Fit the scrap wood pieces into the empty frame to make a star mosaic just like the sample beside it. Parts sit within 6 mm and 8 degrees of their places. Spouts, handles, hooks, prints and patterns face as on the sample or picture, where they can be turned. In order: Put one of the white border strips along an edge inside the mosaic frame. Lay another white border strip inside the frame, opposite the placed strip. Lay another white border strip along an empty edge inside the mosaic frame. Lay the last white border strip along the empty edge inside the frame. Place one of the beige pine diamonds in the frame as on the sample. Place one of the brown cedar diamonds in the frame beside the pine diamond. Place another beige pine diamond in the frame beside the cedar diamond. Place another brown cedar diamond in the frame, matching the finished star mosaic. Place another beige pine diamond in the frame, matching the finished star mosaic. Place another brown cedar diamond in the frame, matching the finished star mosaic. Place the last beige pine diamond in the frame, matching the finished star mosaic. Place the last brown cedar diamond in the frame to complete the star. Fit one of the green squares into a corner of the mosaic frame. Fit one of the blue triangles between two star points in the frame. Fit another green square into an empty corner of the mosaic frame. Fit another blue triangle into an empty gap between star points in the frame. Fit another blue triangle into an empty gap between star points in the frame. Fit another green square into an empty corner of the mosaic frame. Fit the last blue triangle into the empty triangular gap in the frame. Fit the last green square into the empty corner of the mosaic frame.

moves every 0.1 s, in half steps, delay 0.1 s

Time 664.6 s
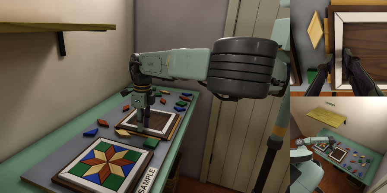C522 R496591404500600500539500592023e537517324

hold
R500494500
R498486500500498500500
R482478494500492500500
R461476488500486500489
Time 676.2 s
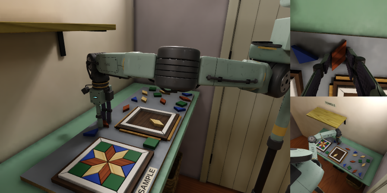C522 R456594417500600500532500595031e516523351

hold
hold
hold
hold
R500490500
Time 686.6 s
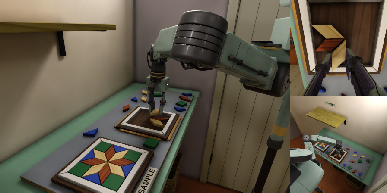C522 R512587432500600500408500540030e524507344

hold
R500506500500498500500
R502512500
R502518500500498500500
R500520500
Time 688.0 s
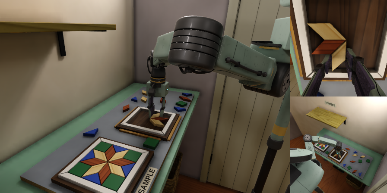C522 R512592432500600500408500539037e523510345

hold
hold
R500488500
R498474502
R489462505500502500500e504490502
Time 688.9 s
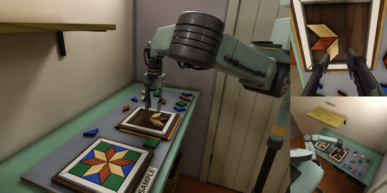C522 R505583436500600500410500544040e521508349

R417500551500518500500
R413506554500520502500
R417510553500520502500
R424510545500516502500
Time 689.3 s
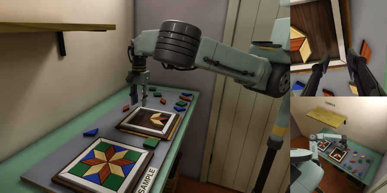C522 R488584447500600500417501556040e513513363

R438510536500512502500
R459508526502510502500
R474506516502506502500
R487504505
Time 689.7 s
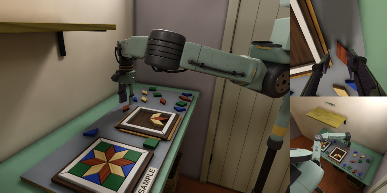C522 R476585454501600500422501563040e511516371

hold
R500500500
hold
R500502500
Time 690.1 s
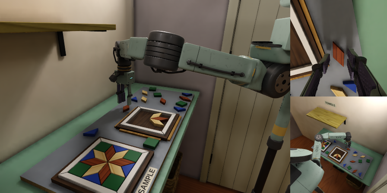C522 R475586454500600500423500563040e510516372

R500516502500502500500
R502532502
R502534502
R502526500500500500483
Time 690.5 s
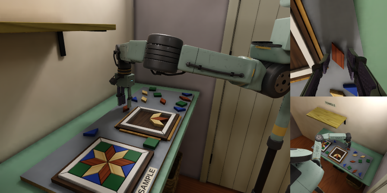C522 R475591455500600500423500564040e510519372

R500516500
hold
R500502500
hold
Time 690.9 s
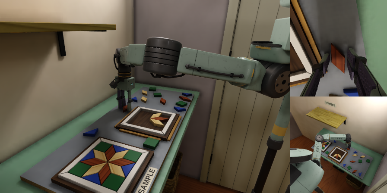C522 R475594455500600500423500564038e509520372

hold
hold
hold
R500500500500500500492
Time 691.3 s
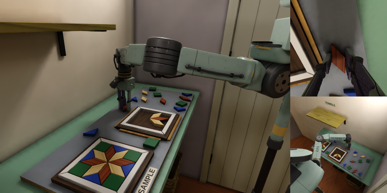C522 R475594455500600500423500564030e509520372

hold
hold
R500490500
R500480500
R505468494
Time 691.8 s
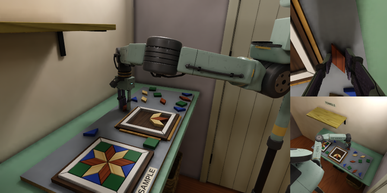C522 R475592455500600500423500564030e509520372

R509464487500498500500
R519468472500494500500
R528474454500490500500e517484451
R540488437500488500500
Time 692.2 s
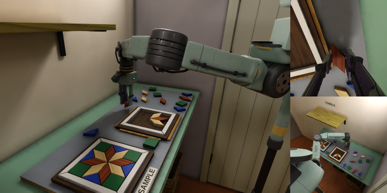C522 R479584449499600500420499561030e512515365

R549498426500484498500
R556500419498482498500
R558502415498482498500
R558504415500482498500
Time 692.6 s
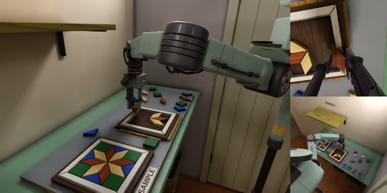C522 R490584433499600500414499551030e518512351

R554506421500484498500
R547508428498486498500
R540508441498488498500e543502448
R526506460500490498500
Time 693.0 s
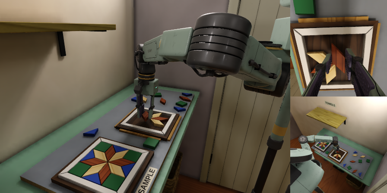C522 R502586415499600500408499540030e533509332

R514506475
R507504489500498500500
hold
R500500500
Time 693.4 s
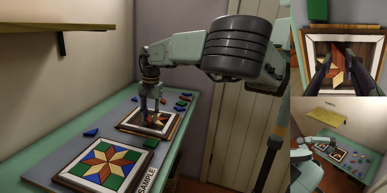C522 R504586412500600500407500537030e536509329

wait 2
R500506500
R500512500
R500516500
R500520500
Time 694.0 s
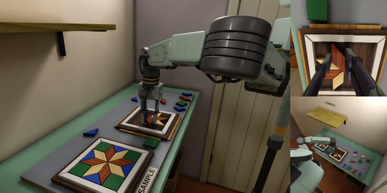C522 R504588412500600500407500538030e535510329

R500520500
R500516500
hold
hold
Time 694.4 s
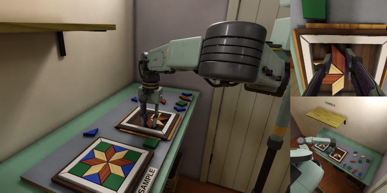C522 R504592412500600500407500538030e535512329

R500502500498500500510
R500502500498500500507
R500502500500500500500
hold
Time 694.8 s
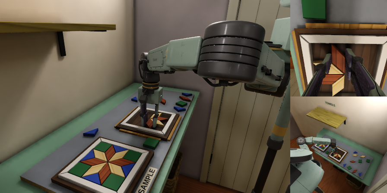C522 R504592412500600500407500538030e534512329

hold
hold
hold
hold
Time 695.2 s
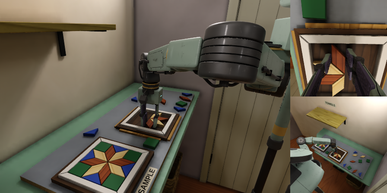C522 R504592412500600500407500538037e534512329

hold
hold
R500486500
R500470502
R501458510500508500500
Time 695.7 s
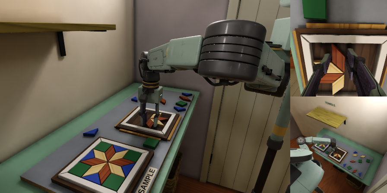C522 R504590412500600500407500538037e535511329

R500458520500518500503
R496470538500530500500
R497484556500542500500
R498494570500554500500
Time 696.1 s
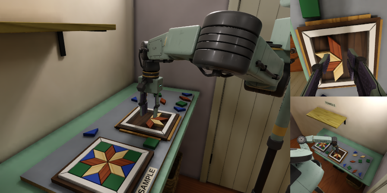C522 R504582420500600500418500557040e531508335

R495498580500562500500
R494500584500566500500
R496502582500566500500
R496502582500566500500
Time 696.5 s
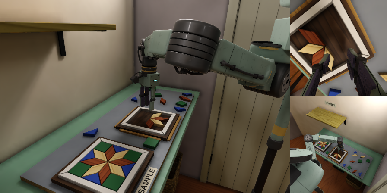C522 R502582438500600500455500589040e519512350

R496500584500566500500
R496500586502566500500e465524577
R496500584502566500500e469526575
R496500582502566500500
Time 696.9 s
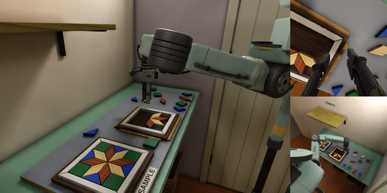C522 R502582457501600500504500600040e511516367

R496500582500564502500
R496500582500566502500
R496500584502568500500
R494500582502566500500
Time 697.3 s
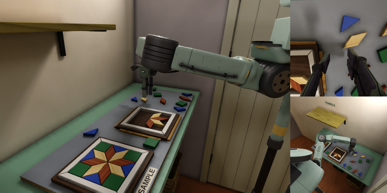C522 R501582475500600499552500585040e508520385

R496500584502566500500
R496502584502566500500
R494504582502566502500
R494506584500566502500
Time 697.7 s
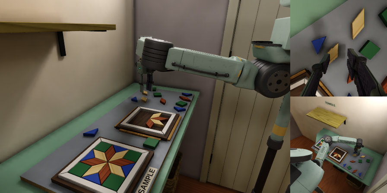C522 R500582492501600500584500555040e508522399

R497510580500562502500
R498514570502556500500
R497514558502548500500
R496510540502532502500
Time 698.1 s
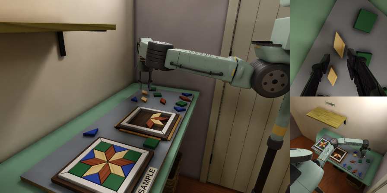C522 R499585508501600499599499513040e511525418

R500508524502520502500
R499504510
hold
hold
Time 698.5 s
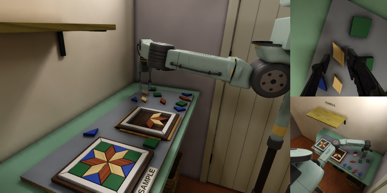C522 R499586513500600500600500500040e513527424

R500500500
R500504500
R500516500500502500500
R500530498
R500534498
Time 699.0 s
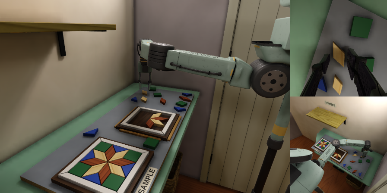C522 R499588513500600500600500499040e513528423

R500528500500500500483
R500514500
R500506500
R500502500
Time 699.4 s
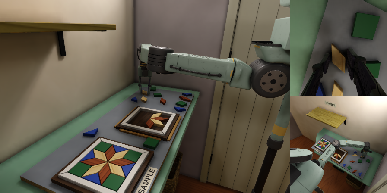C522 R499593513500600500600500499036e513530423

hold
hold
R500502500500500500492
hold
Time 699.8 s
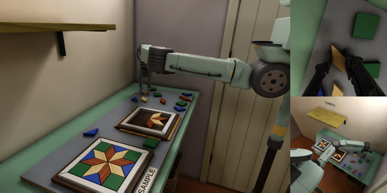C522 R499593512500600500600500499030e513530423

hold
R500490500
R500478500
R501466494500496500500
R499460486500490498500
R499464466500480498500
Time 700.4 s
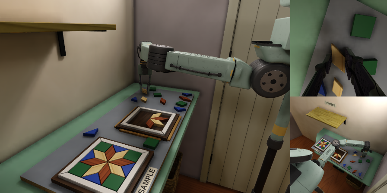C522 R499589512499600500600501500030e513528423

R499472446500470500500
R497486425500458500500
R496496411500446498500
R497500401498442498500
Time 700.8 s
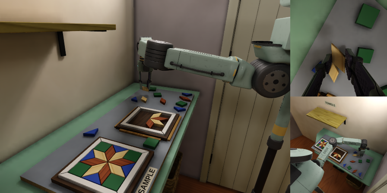C522 R498583498499600501596500528030e508523405

R496500395498440498500e491494401
R495500397498440500500e497496399
R497500399498440500500
R497500397498438498500
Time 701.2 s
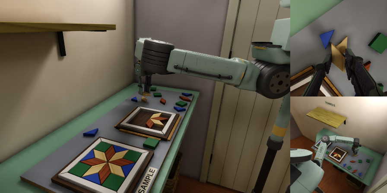C522 R498583476499600500574500567030e508521383

R497500397500438498500
R496500395500438498500
R496500395498440500500
R495502399498440500500
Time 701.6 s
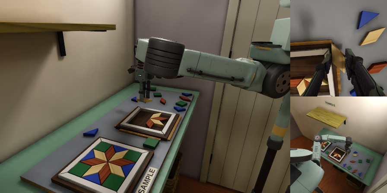C522 R497583456500600501540499592030e511519366

R495504399498440498500
R495506397500440498500
R497508401500442500500
R498510413498448500500
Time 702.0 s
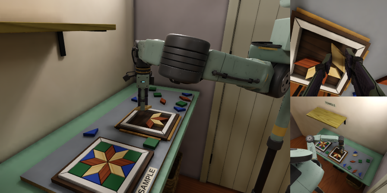C522 R496584430500600501490499599030e523516341

R498510432498458498500e535502451
R498510452498472498500e525504464
R499506472500484500500e516502479
R499502488e507502493
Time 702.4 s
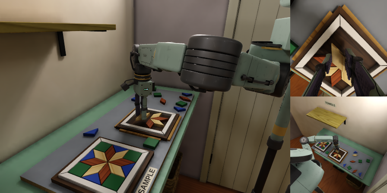C522 R496586417500600500463500593030e529517333

R498500496500498500500
hold
R500500500
hold
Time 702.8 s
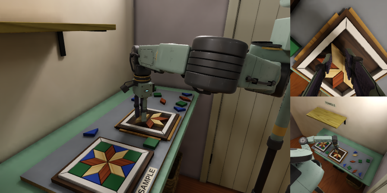C522 R496586416500600500461500592030e530517332

R500504502
R502508502
R502510502
R500510502
R500510500
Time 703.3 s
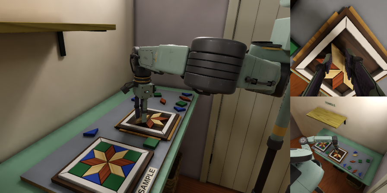C522 R496588416500600500461500592030e529518333

R500508500
hold
hold
hold
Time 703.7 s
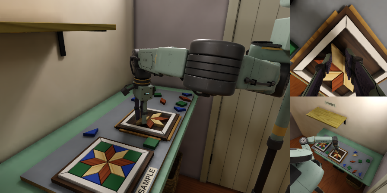C522 R496589416500600500461500592030e529518333

R500500500500500500510
R500500500500500500507
hold
hold
hold
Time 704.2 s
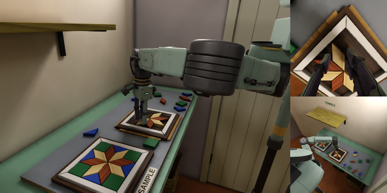C522 R496589416500600500461500592037e529518333

hold
R500490500
R502480500
R507472509500506500500
R518470522500514500503
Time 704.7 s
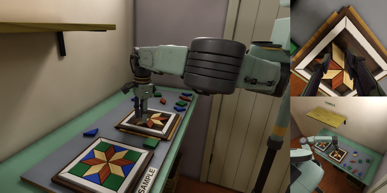C522 R496586416500600500461500592037e529516333

R532476541500526500500
R545488556498536500500
R556496571498546500500
R565500580500552500500
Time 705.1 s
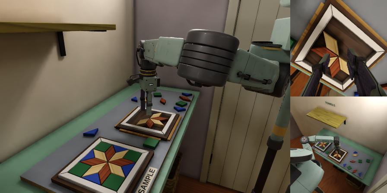C522 R504582427500600499483501599040e524514341

R570500585502554500500
R570500585502554500500
R568500587500556500500e458510586
R568500587500556498500
